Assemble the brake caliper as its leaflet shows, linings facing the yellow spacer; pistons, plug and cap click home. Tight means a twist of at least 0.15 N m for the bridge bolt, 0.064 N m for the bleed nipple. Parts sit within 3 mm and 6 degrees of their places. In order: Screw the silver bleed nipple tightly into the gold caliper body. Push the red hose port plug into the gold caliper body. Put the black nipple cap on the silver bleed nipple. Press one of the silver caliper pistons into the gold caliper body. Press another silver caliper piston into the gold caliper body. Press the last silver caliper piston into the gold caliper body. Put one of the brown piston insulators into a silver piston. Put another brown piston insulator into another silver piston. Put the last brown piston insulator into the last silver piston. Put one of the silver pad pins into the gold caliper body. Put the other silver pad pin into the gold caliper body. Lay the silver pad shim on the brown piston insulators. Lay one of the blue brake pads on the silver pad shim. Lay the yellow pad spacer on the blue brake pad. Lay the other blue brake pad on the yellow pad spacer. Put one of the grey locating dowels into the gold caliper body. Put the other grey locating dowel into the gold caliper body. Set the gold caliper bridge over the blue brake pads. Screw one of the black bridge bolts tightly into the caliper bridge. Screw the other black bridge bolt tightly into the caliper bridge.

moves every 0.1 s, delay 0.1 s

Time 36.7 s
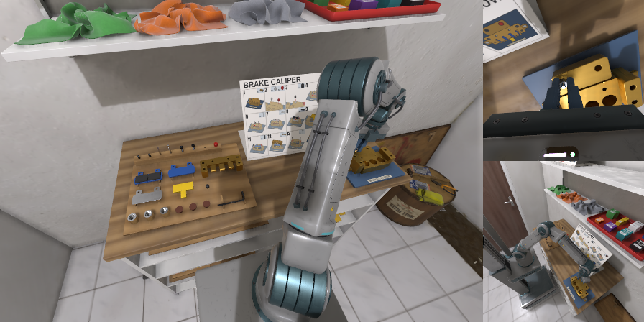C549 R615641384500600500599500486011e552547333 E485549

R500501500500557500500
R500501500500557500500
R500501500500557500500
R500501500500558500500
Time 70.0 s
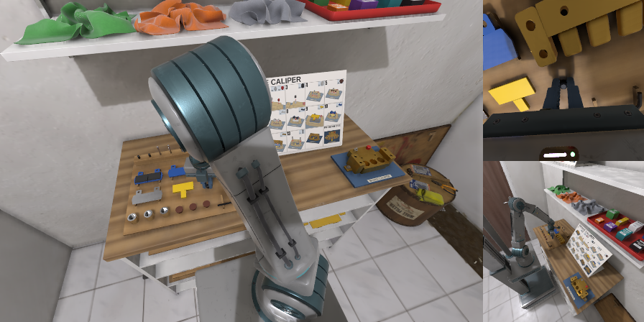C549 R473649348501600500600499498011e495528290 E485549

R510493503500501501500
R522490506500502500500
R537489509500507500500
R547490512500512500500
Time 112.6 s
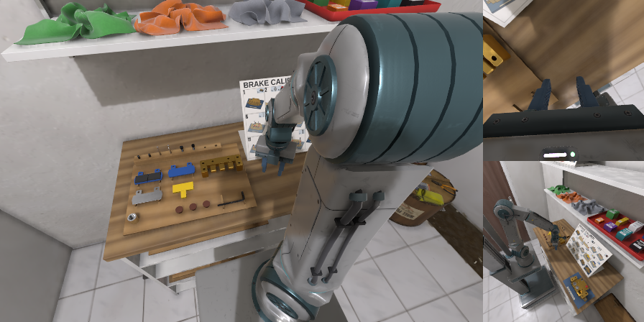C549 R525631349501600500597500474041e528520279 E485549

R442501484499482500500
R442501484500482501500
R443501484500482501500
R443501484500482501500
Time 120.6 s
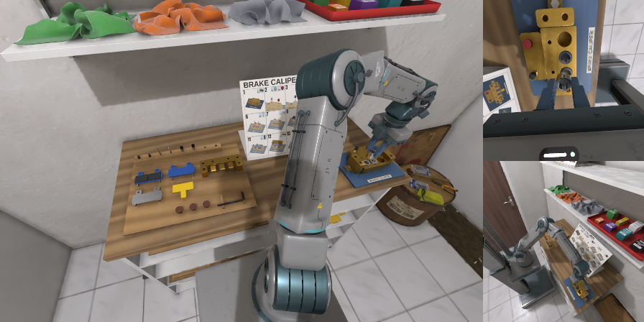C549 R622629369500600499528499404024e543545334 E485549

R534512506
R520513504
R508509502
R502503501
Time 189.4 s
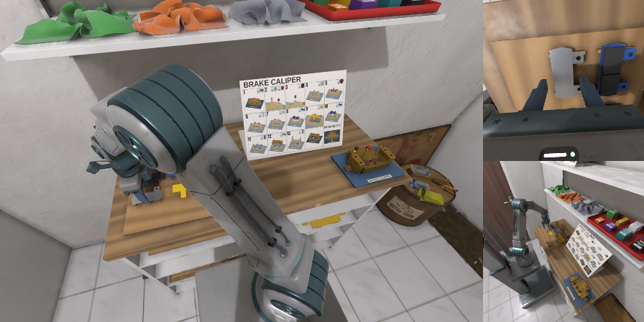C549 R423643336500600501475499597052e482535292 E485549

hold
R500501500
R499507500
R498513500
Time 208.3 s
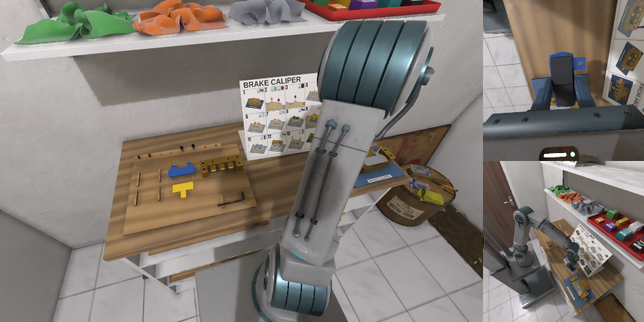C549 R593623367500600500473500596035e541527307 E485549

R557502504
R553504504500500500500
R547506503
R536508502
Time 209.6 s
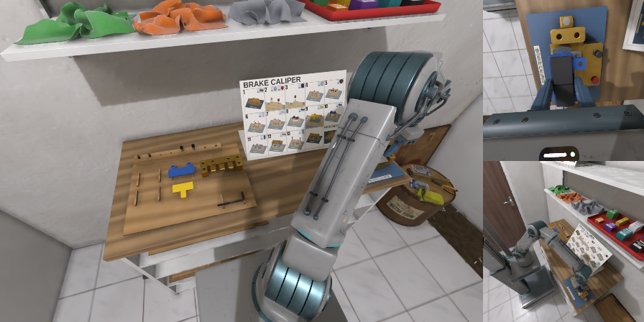C549 R627627369500600500473500596035e560540320 E485549

R499505500
R500505500
R500506500
R500505500
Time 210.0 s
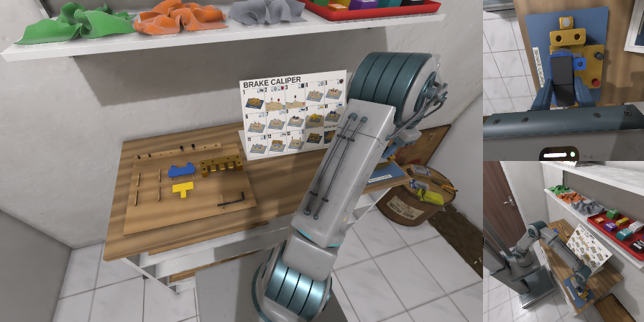C549 R627630369500600500473500596035e560540321 E485549

R500505500
R500505499
R500506499
R500506500e499503505
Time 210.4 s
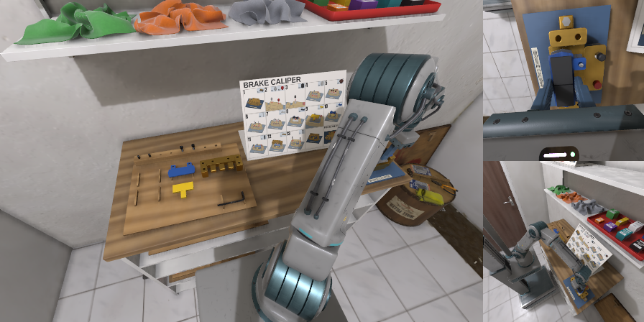C549 R627632369500600500473500596035e561541321 E485549

R500506500
R499505500
R500505500
R500505500
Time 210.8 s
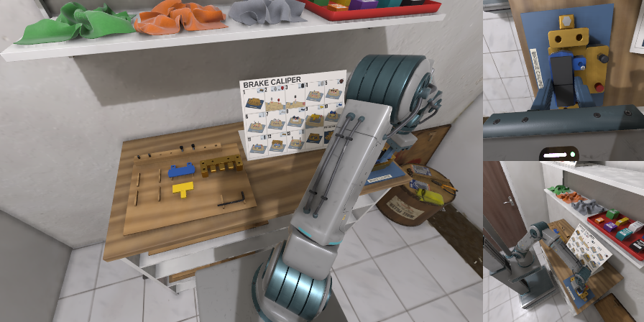C549 R627635369500600500473500596035e560542322 E485549

R500506500
R500505500
R500505500
R500505500
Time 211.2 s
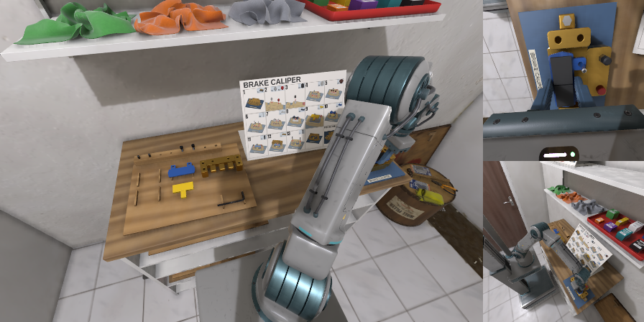C549 R627637369500600500473500596035e561543323 E485549

R500505499
R499503500
hold
hold
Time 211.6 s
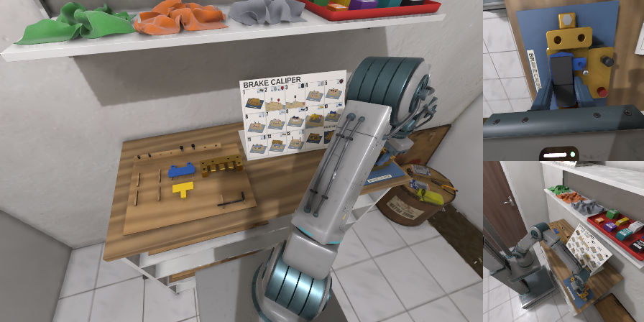C549 R627639369500600500473500596035e561543324 E485549

hold
R500500500500500501510
hold
hold
hold
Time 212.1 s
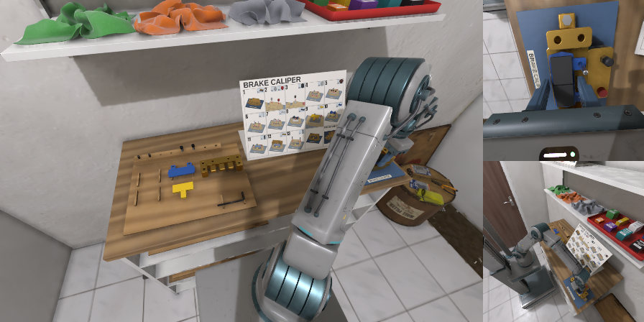C549 R627639369499600500473500596045e562543324 E485549

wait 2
R500496500
R499490500
R496479499
R490470498500500499531
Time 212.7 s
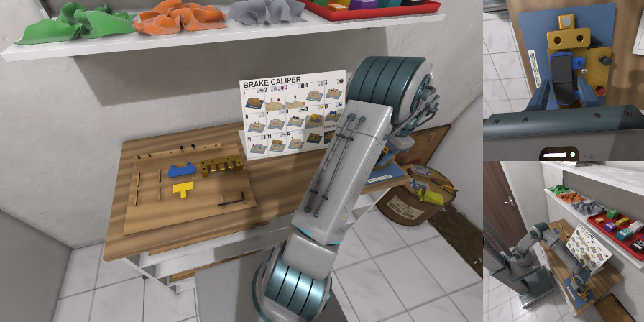C549 R626636369499600500473500596045e561543323 E485549

R474468496
R458472494
R448480492
R445487492
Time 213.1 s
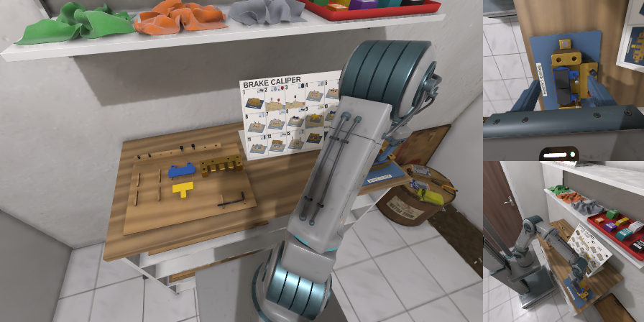C549 R614624368500600500473500596076e553535316 E485549

R443493492
R442496492
R443498491500501501500
R443499491
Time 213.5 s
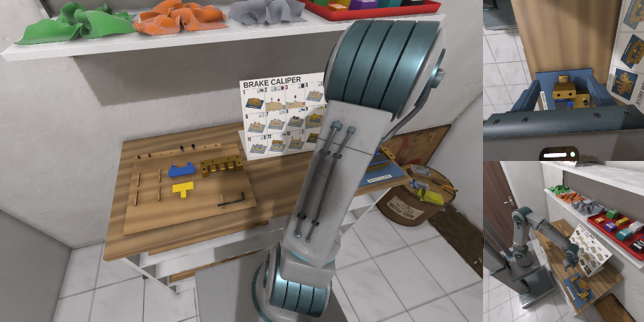C549 R591621364500600500473500596076e541526304 E485549

R443499492
R442500492499500500500
R443501492
R443502491
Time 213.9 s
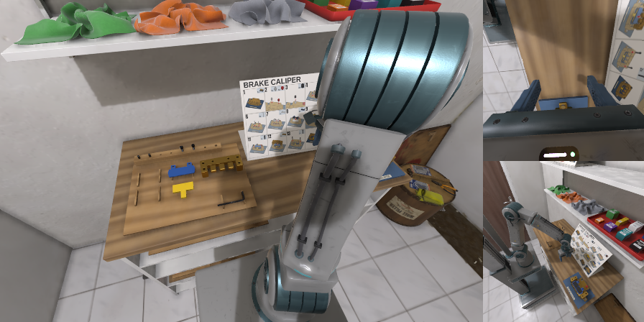C549 R564622361500600500474500597076e533521289 E485549

R443502491
R443502491
R443503492
R443504492500501500500
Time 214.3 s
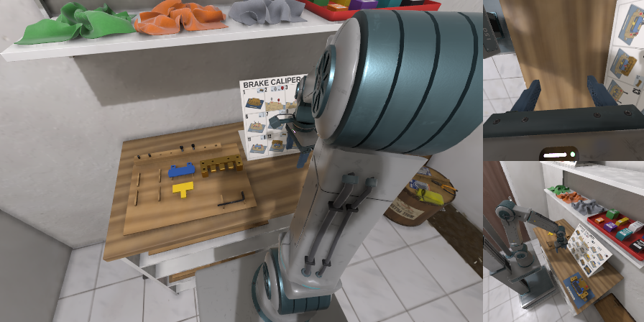C549 R540623357500600500474500597076e530520282 E485549

R444504492
R444504491
R443505491
R443506492
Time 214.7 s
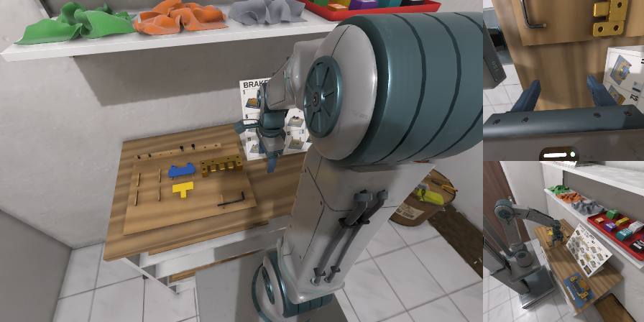C549 R520624354501600500475500597076e528520280 E485549

R443507492500500501500
R444507492
R444508491
R443509491
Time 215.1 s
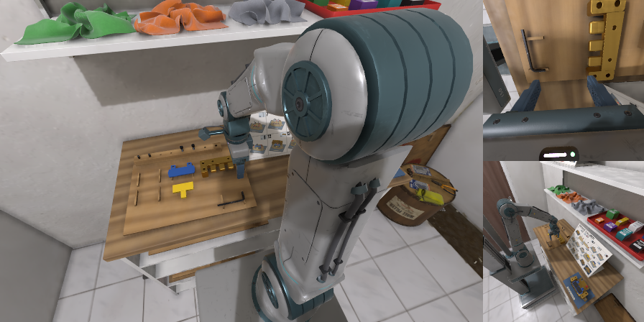C549 R493627350500600501475500597076e523520283 E485549

R444510491
R444512492
R445514492500501500500e474508518
R446517493e471509518
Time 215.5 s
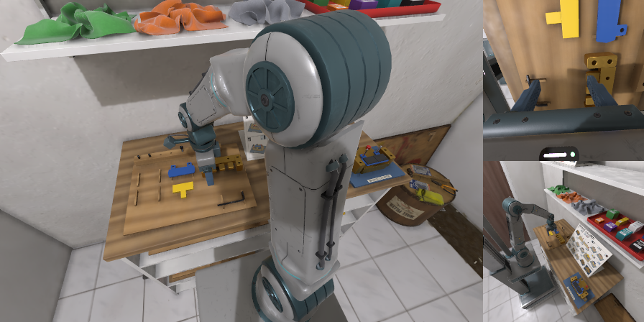C549 R473632347501600501475500597076e517522289 E485549

R451520493
R459522494
R472521496
R485518497
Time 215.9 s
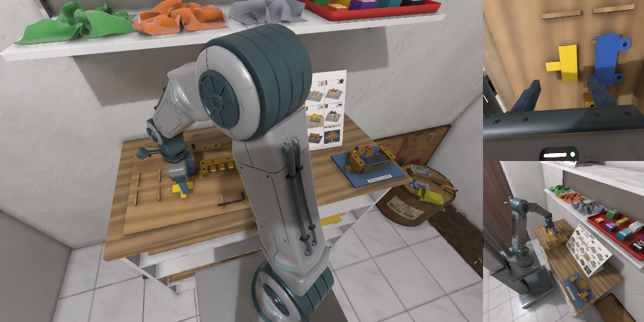C549 R454640345501600500476500597076e505526296 E485549

R494511499
hold
hold
hold
R501507499
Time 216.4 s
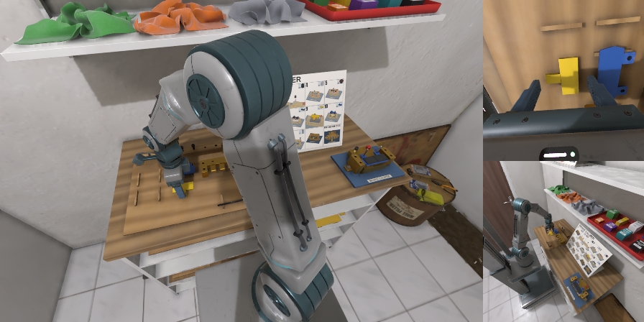C549 R452644344501600501476500597076e501528299 E485549

R501515498
R501516498
R500511499
R500505499
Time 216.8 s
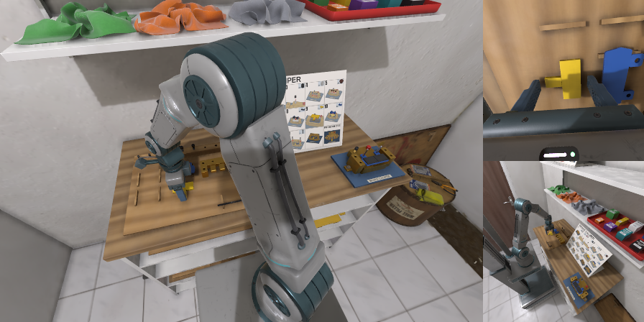C549 R452648344501600501476500597076e500530301 E485549

hold
hold
R500500500500500501460
R500500500500500501460
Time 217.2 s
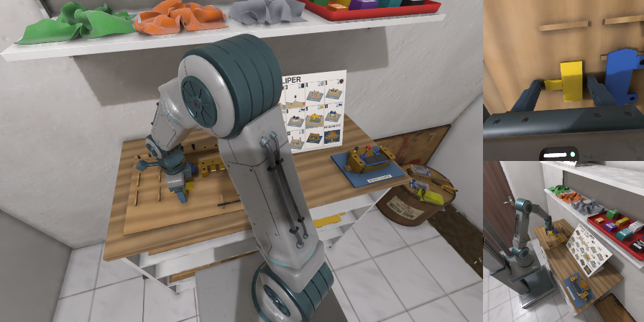C549 R452650344501600501476500597076e499530302 E485549

R501499500500500500460
R500499500500500500490
R500500500500500500490
R500500500500500500490
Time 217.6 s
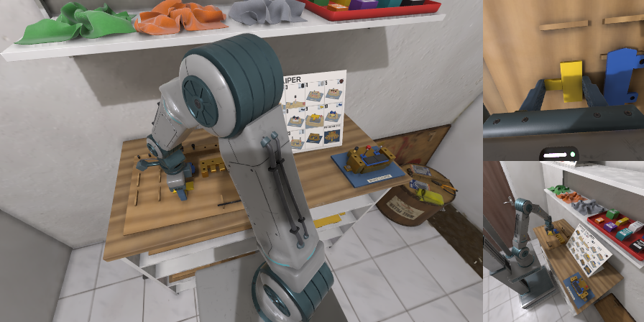C549 R452650344500600501476499597059e499530302 E485549

hold
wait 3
R500498500
R502495501
R509488502
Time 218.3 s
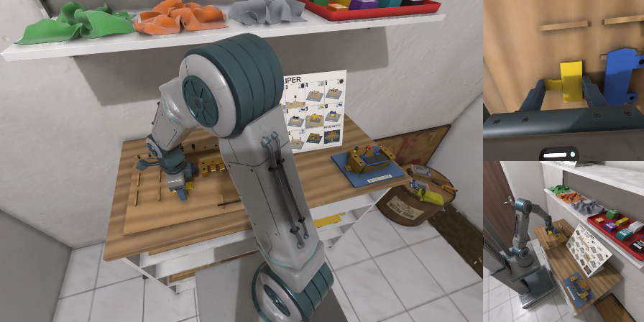C549 R452649343500600501476499597059e499530301 E485549

R518482503
R533480504
R546481505
R554483507500499500500
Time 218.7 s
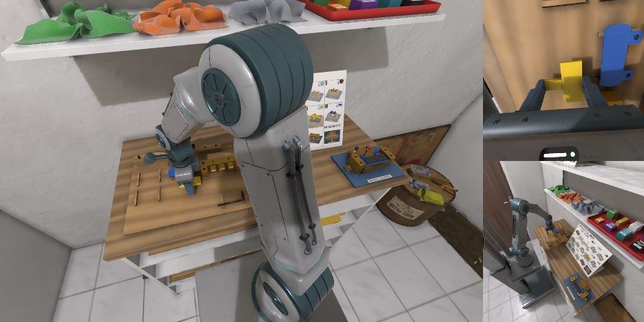C549 R462642345500600501476499597059e506526298 E485549

R556485508
R556488508
R556490508
R556491507
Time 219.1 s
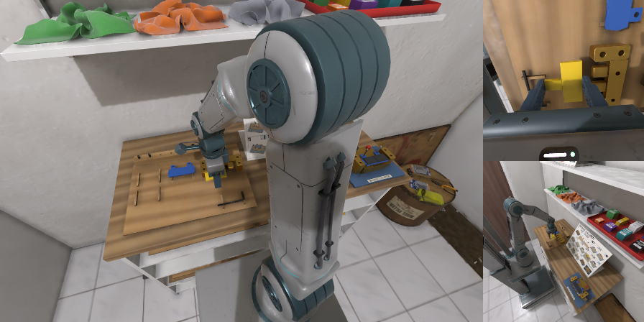C549 R484637348499600501475499597059e518522290 E485549

R556491507
R556492508
R556492508
R556493508500499499500
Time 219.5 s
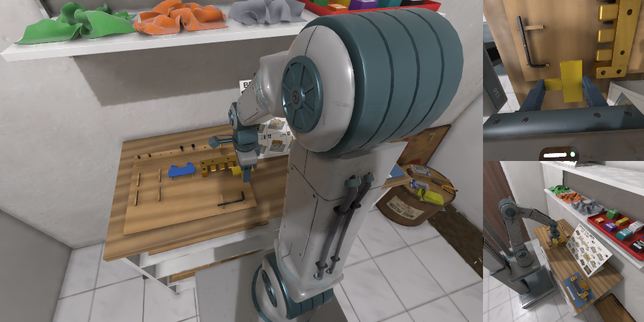C549 R508633351499600500475499597059e525520284 E485549

R557493508
R557493508
R557493508
R556494507
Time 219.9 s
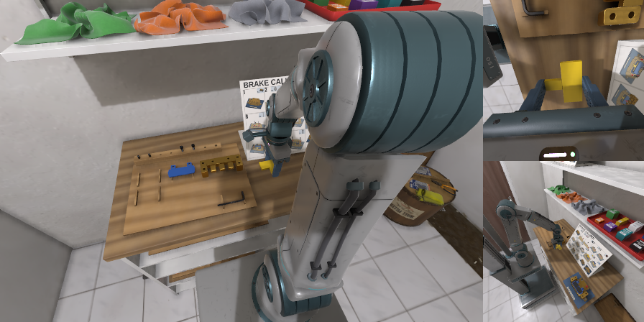C549 R531630354499600500474499597059e529520282 E485549

R556495507
R557495508
R557494508
R556495508
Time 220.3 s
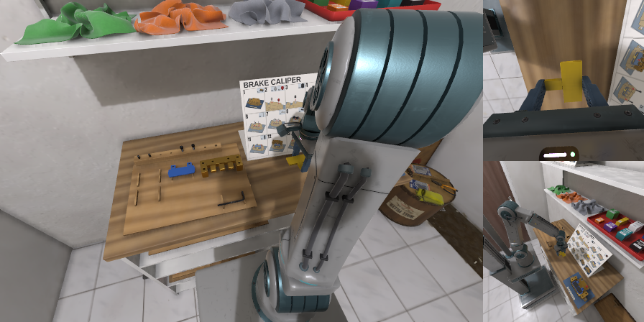C549 R555628357500600500474500597059e532521286 E485549

R556495508
R557496508
R557496508500499500500
R557496507e514510528
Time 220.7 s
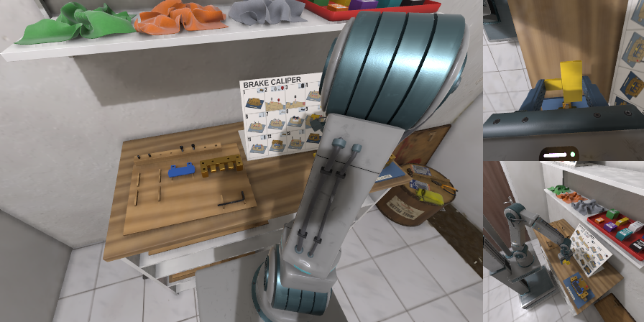C549 R578626360500600500474500597059e536523294 E485549

R557497507e516512528
R556498508500500499500
R557500508
R557502508
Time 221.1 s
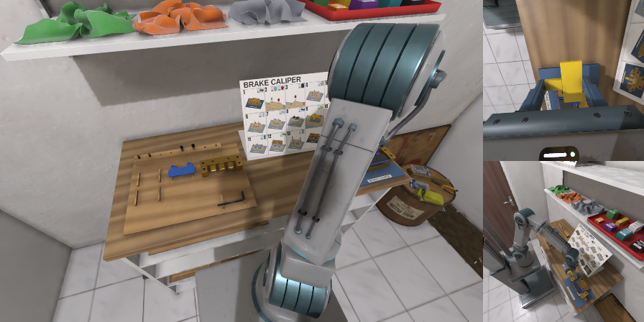C549 R601624363500600500473500596059e544528306 E485549

R555505507
R550511506
R541518505
R525522503
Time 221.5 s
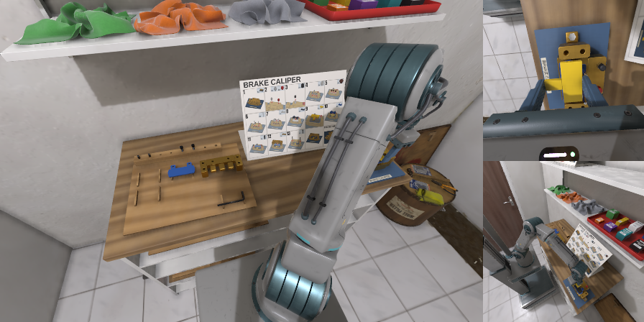C549 R625629365500600499473501596059e559538318 E485549

R510520502
R502512501
hold
hold
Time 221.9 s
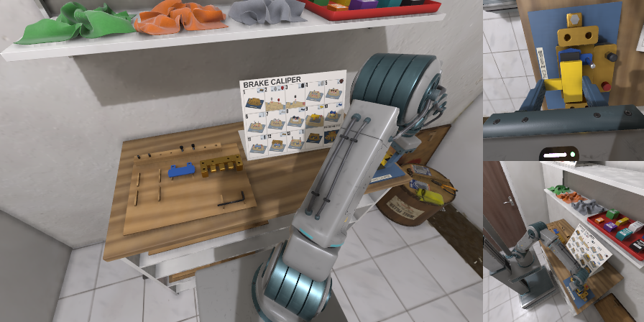C549 R628634366500600500473500596059e562541320 E485549

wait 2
R499500500
R499501500500499500500
R498502500
R499504499
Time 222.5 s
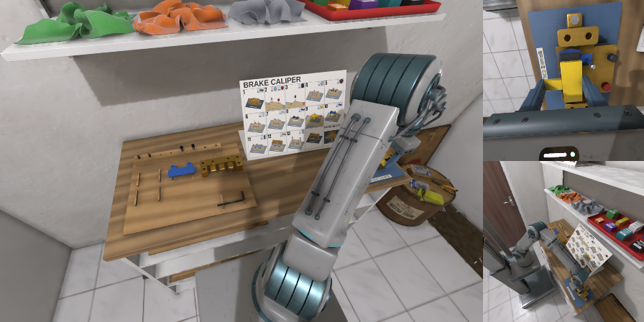C549 R628635366500600500473500596059e562541320 E485549

R499505500
R500505500
hold
hold
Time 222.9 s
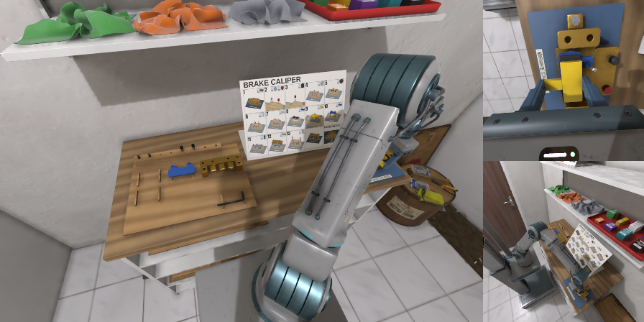C549 R627636366500600500472500596059e562541320 E485549

R500500500
R500500500499500500510
hold
hold
hold
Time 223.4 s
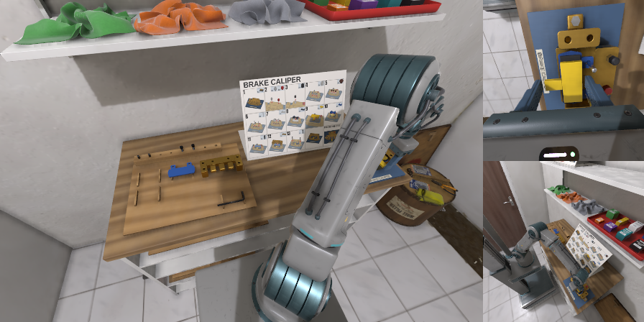C549 R627636366500600499472501596069e562541321 E485549

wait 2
R500494500
R499488500
R491479499
R479475499500500500483
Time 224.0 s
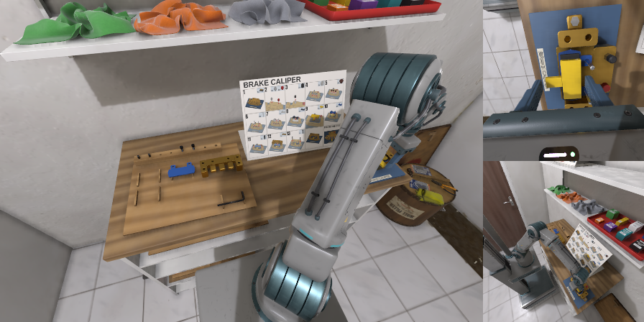C549 R627633366500600499472501596069e561540320 E485549

R463478499
R451487499e468480483
R444494499e467481482
R443497499
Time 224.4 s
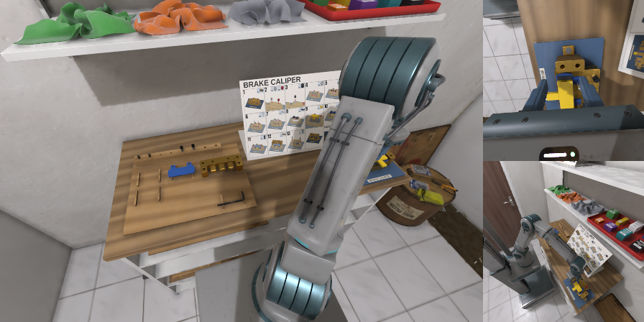C549 R611626366500600500472500596052e552533314 E485549

R444498498
R443500498500501500500
R443501499
R443501499
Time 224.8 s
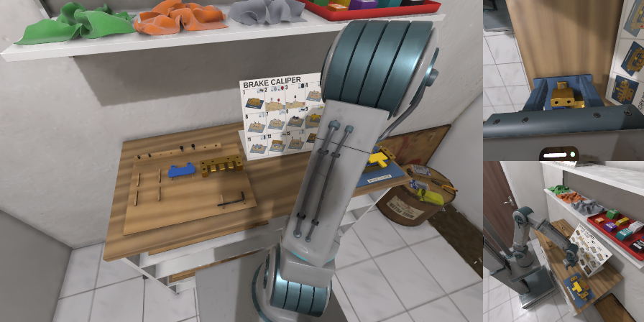C549 R587625365501600500473500596052e541527305 E485549

R443501499500500501500
R443502498
R443503499
R444503499
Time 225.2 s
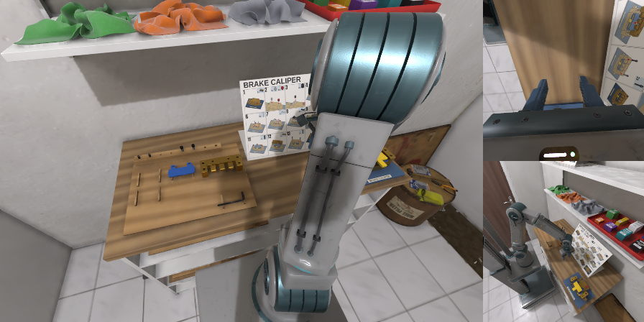C549 R564626365500600500473500596052e534523296 E485549

R444502499
R443502498500501500500
R443503498
R443504499
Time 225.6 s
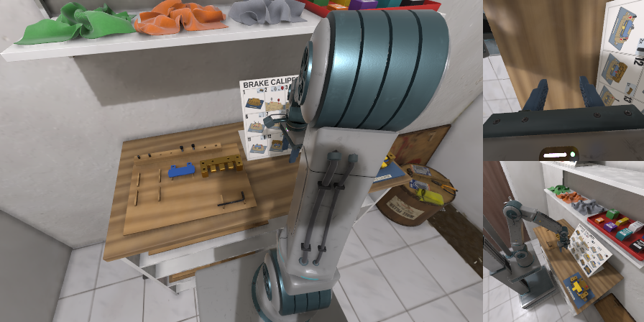C549 R537627364501600500474500597052e528521291 E485549

R443504499500500501500
R443503499
R444503498
R444504499
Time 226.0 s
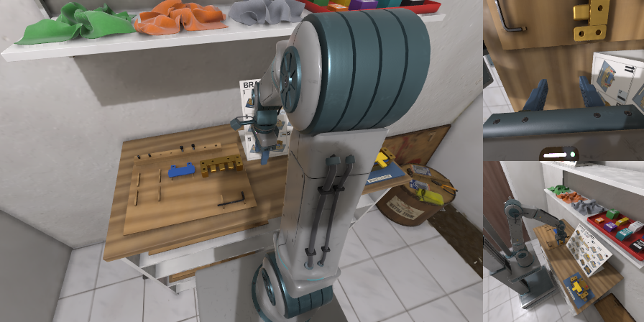C549 R514629364500600500474500597052e524522291 E485549

R444505499
R443505498
R443505498500501500500
R444506498
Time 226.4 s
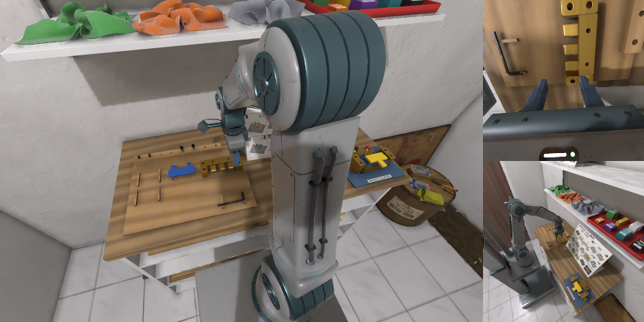C549 R493631364500600500474500597052e519523294 E485549

R444507499e476508511
R444507499e474509511
R444508499
R445510499
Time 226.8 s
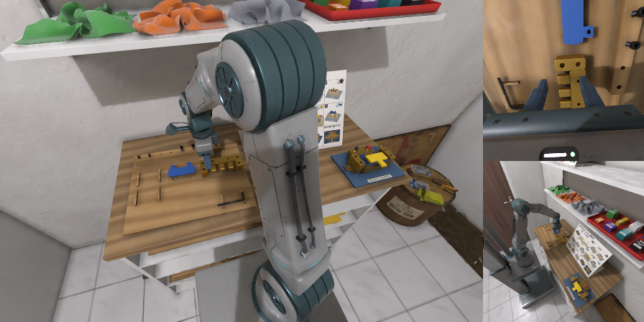C549 R470633363501600500475500597052e509526299 E485549

R449512499
R455513499501500501500
R468513499
R480513499
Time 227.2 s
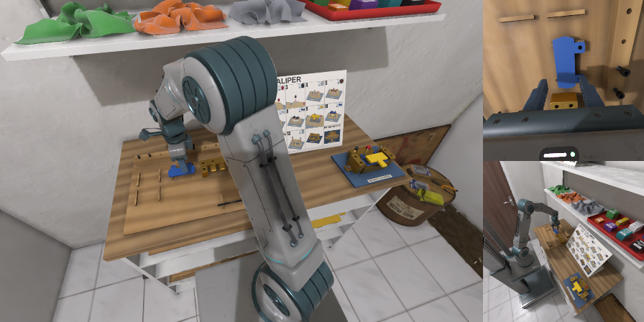C549 R450638363501600501475499597052e498532305 E485549

R491508500
hold
hold
hold
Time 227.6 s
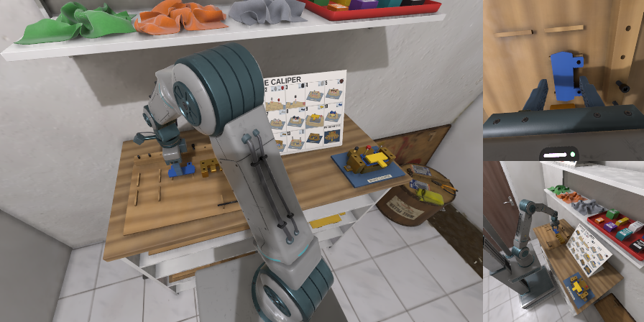C549 R447641363500600501475499597052e495534307 E485549

R501505500
R502510500499501500500
R502513501
R501512501
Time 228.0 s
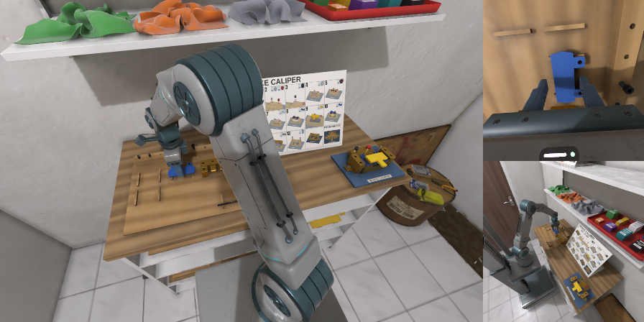C549 R447644363500600500476500597052e494535308 E485549

R501509500
R500505500
R500502500
hold
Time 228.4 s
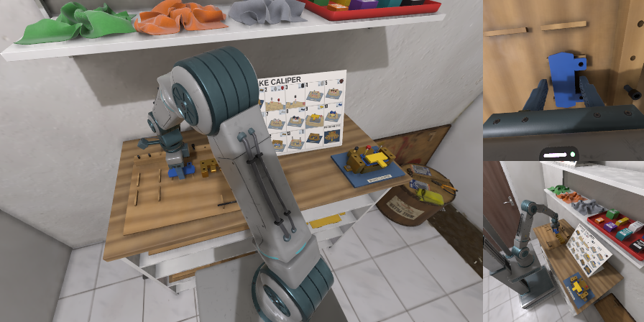C549 R447647363500600500476500597052e493536309 E485549

R500500500
R500500500500500500460
R500500500500500500460
R500500500500500500460
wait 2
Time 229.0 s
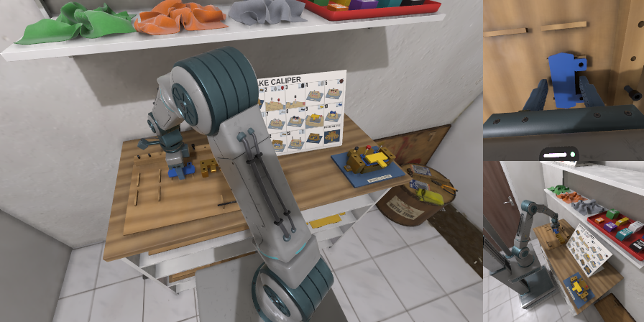C549 R447647363500600500476500597052e493536309 E485549

R500500500500500500465
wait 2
R500498500
R501495500
R506487500
